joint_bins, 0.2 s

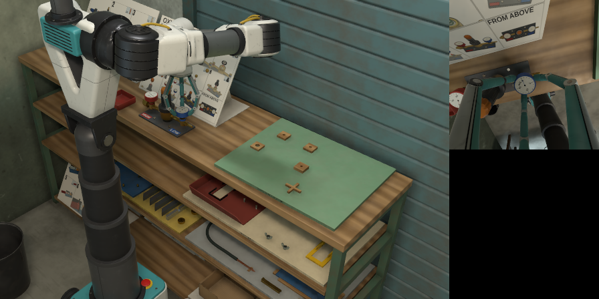R joints 82 18 -107 114 76 -77 -124, 423 56 931, -3 -2 -100, -73 -68 4, 44, tips 0 -27 199, 25 15 199, -25 14 199. Torso joints 496. Base. Camera -761 -1120 1971, 62 52 -59, 64 -77 1

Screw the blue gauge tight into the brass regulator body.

117 144 136 139 112 134 209 42 128 129 127 125 127 127 130 127 126 128 128 128 128
